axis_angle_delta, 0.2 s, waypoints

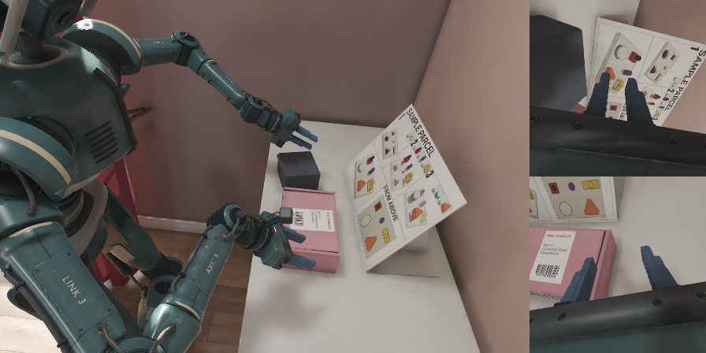R 522 -112 135, 79 16 -59, 20 -98 0, 60. L 589 300 141, 89 -8 -46, 45 -4 89, 22. Base. Camera 390 -603 764, 5 76 -65, 100 -3 5

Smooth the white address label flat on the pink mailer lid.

right position: 0.3 -4.7 0.3; rotation: 0.02 -0.15 -0.99 4.6
